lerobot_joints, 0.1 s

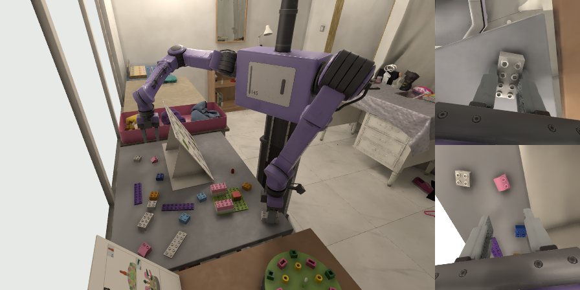R joints 118 79 42 107 -67 -83 -6, 441 -420 153, 0 0 -100, -82 58 0, 47. L joints 113 12 14 117 -96 -21 43, 364 197 20, 0 0 -100, 85 53 0, 30. Torso joints 827. Base. Camera 904 400 667, -64 -56 -53, -65 76 0
{"right_j1.pos": 118.5, "right_j2.pos": 79.4, "right_j3.pos": 42.2, "right_j4.pos": 106.8, "right_j5.pos": -67.3, "right_j6.pos": -82.6, "right_j7.pos": -5.6, "right_grip.pos": 50, "left_j1.pos": 113.1, "left_j2.pos": 11.6, "left_j3.pos": 14.2, "left_j4.pos": 117.1, "left_j5.pos": -95.6, "left_j6.pos": -20.8, "left_j7.pos": 43.4, "left_grip.pos": 32, "t1.pos": 827.3, "forward.pos": 0.0, "left.pos": 0.0, "turn_left.pos": 0.0}

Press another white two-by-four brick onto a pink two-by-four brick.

{"right_j1.pos": 118.5, "right_j2.pos": 79.5, "right_j3.pos": 42.2, "right_j4.pos": 106.9, "right_j5.pos": -67.4, "right_j6.pos": -82.6, "right_j7.pos": -5.6, "right_grip.pos": 50, "left_j1.pos": 117.8, "left_j2.pos": 11.4, "left_j3.pos": 14.3, "left_j4.pos": 120.0, "left_j5.pos": -89.7, "left_j6.pos": -20.9, "left_j7.pos": 39.4, "left_grip.pos": 22, "t1.pos": 827.4, "forward.pos": 0.0, "left.pos": 0.0, "turn_left.pos": 0.0}
